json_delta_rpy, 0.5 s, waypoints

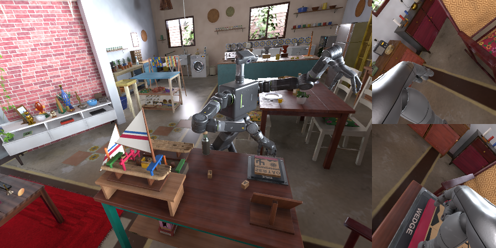R 405 -216 998, 0 1 -100, 80 60 1, 51, tips 15 2 125, 15 91 125, 6 44 74, -10 41 66, -21 38 59. L 568 207 1343, 0 0 -100, -100 0 0, 96, tips 15 12 123, 21 -106 124, 4 -106 125, -13 -107 122, -28 -104 102. Base. Camera 891 -1081 1710, -76 47 -45, 56 82 -10

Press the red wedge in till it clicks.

{"right": {"position": {"x": -0.1, "y": -0.9, "z": -12.3}, "rotation": {"roll": 0.0, "pitch": 0.1, "yaw": 0.0}, "thumb": {"thumb_x": 0.2, "thumb_y": -0.2, "thumb_z": -0.7}, "index": {"index_x": -0.2, "index_y": -0.8, "index_z": 0.1}, "middle": {"middle_x": 0.0, "middle_y": 0.0, "middle_z": -0.2}, "ring": {"ring_x": 0.0, "ring_y": 0.0, "ring_z": 0.2}, "little": {"little_x": 0.4, "little_y": 0.0, "little_z": 0.0}}, "left": {"position": {"x": 0.0, "y": -0.6, "z": 0.1}, "rotation": {"roll": 0.0, "pitch": 0.0, "yaw": -0.1}}, "base": {"forward": -0.1, "left": -0.1, "turn_left": 0.0}}
